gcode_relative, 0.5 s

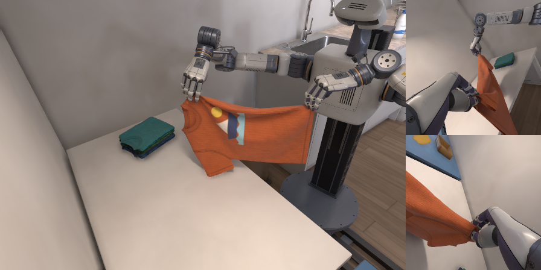R 629 -333 1123, 25 -15 -96, 84 53 13, 0, tips 11 49 120, 23 57 126, 3 60 127, -13 50 122, -27 52 109. L 426 9 1121, 27 -33 -90, -61 67 -43, 0, tips 16 -43 125, 22 -55 127, 6 -52 126, -12 -47 122, -28 -49 109. Base. Camera 1179 300 1567, -54 -60 -59, -70 71 -8

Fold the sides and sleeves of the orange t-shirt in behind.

T1 G91 G1 X-72.6 Y8.8 Z31.6 A0.6 B0.0 C-12.0 S0.0
T1 M100 (thumb) 1.9 8.3 -6.9
T1 M100 (index) -0.5 -4.9 -2.2
T1 M100 (middle) 0.7 -3.0 -2.0
T2 G91 G1 X1.3 Y42.7 Z32.4 A-0.9 B-0.9 C-9.7 S0.0
